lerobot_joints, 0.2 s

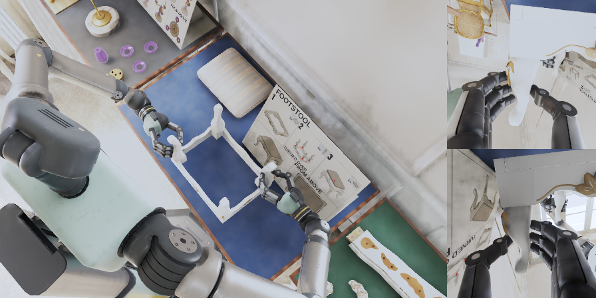R joints 35 61 -85 82 9 62 -36, 455 -196 134, 17 99 -3, -98 17 12, 24, tips 0 -23 144, 23 21 146, 0 19 146, -23 20 147. L joints 48 62 -105 100 -2 57 -50, 322 105 156, -16 -99 -2, 98 -16 -13, 24, tips 0 21 143, 23 -26 147, 0 -21 147, -23 -17 145. Torso joints 824. Base. Camera 124 -416 1379, 23 30 -93, 67 -74 -7
{"right_j1.pos": 34.9, "right_j2.pos": 60.8, "right_j3.pos": -85.4, "right_j4.pos": 81.8, "right_j5.pos": 8.9, "right_j6.pos": 61.6, "right_j7.pos": -36.1, "right_grip.pos": 19, "right_thumb_x.pos": 0.0, "right_thumb_y.pos": -22.6, "right_thumb_z.pos": 144.1, "right_index_x.pos": 23.0, "right_index_y.pos": 21.1, "right_index_z.pos": 146.3, "right_middle_x.pos": 0.0, "right_middle_y.pos": 19.5, "right_middle_z.pos": 146.3, "right_ring_x.pos": -23.0, "right_ring_y.pos": 20.1, "right_ring_z.pos": 146.6, "left_j1.pos": 48.1, "left_j2.pos": 61.7, "left_j3.pos": -105.3, "left_j4.pos": 100.1, "left_j5.pos": -1.9, "left_j6.pos": 57.0, "left_j7.pos": -50.2, "left_grip.pos": 19, "left_thumb_x.pos": 0.0, "left_thumb_y.pos": 20.6, "left_thumb_z.pos": 143.5, "left_index_x.pos": 23.0, "left_index_y.pos": -26.2, "left_index_z.pos": 146.6, "left_middle_x.pos": 0.0, "left_middle_y.pos": -21.0, "left_middle_z.pos": 146.6, "left_ring_x.pos": -23.0, "left_ring_y.pos": -16.9, "left_ring_z.pos": 145.2, "t1.pos": 824.3, "forward.pos": 0.0, "left.pos": 0.0, "turn_left.pos": 0.0}

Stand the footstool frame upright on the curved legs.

{"right_j1.pos": 33.1, "right_j2.pos": 61.0, "right_j3.pos": -81.7, "right_j4.pos": 82.0, "right_j5.pos": 4.2, "right_j6.pos": 61.9, "right_j7.pos": -28.9, "right_grip.pos": 7, "right_thumb_x.pos": 0.0, "right_thumb_y.pos": 8.0, "right_thumb_z.pos": 128.8, "right_index_x.pos": 23.0, "right_index_y.pos": 3.9, "right_index_z.pos": 139.8, "right_middle_x.pos": 0.0, "right_middle_y.pos": 3.1, "right_middle_z.pos": 139.9, "right_ring_x.pos": -23.0, "right_ring_y.pos": 2.7, "right_ring_z.pos": 140.0, "left_j1.pos": 49.2, "left_j2.pos": 64.7, "left_j3.pos": -102.4, "left_j4.pos": 104.7, "left_j5.pos": -4.6, "left_j6.pos": 55.7, "left_j7.pos": -40.0, "left_grip.pos": 7, "left_thumb_x.pos": 0.0, "left_thumb_y.pos": -6.5, "left_thumb_z.pos": 130.5, "left_index_x.pos": 23.0, "left_index_y.pos": -5.8, "left_index_z.pos": 140.5, "left_middle_x.pos": 0.0, "left_middle_y.pos": -2.3, "left_middle_z.pos": 140.2, "left_ring_x.pos": -23.0, "left_ring_y.pos": -6.1, "left_ring_z.pos": 141.6, "t1.pos": 825.1, "forward.pos": 0.1, "left.pos": 0.0, "turn_left.pos": 0.0}
